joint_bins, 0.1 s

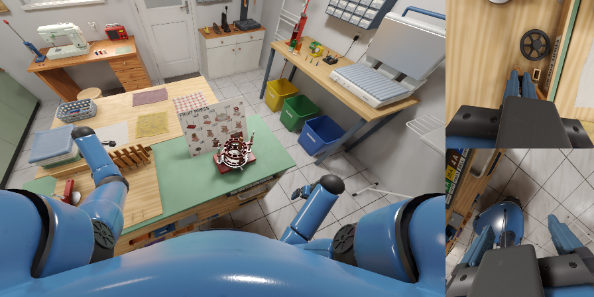R joints 40 -9 121 0 -112 -20, 300 -400 950, 0 0 -100, -34 -94 0, 94. L joints 43 38 61 -19 -92 68, 472 675 996, -13 32 -94, 92 38 0, 9. Torso joints 790. Base. Camera 101 1 1704, 56 1 -83, 1 -100 0

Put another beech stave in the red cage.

128 128 128 128 128 128 255 128 128 132 128 124 126 0 128 128 128 128
